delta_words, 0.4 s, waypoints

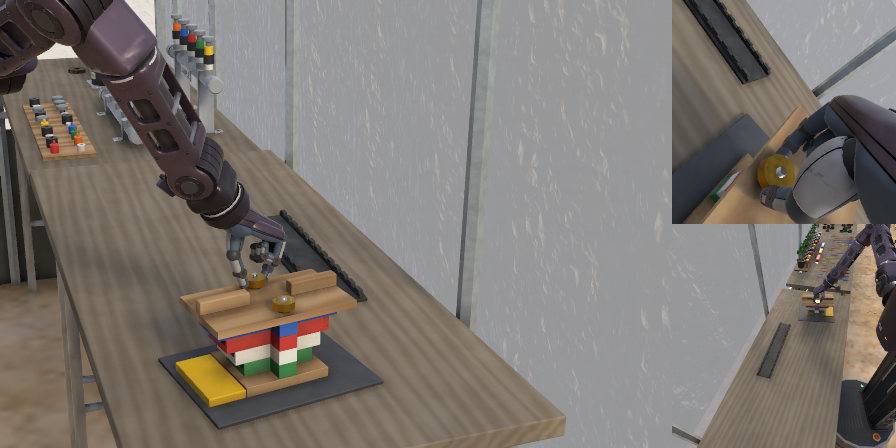R -99 552 1261, 0 100 0, 76 0 64, 12, tips 10 22 104, 14 56 105, 6 37 53, -9 36 47, -18 35 43. Base. Camera 676, 1 35 94, 100 -2 0

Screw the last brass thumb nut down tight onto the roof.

R right 0 cw 10 close 12t512540478i507462477m500500500r500500500l500500500 B500500500
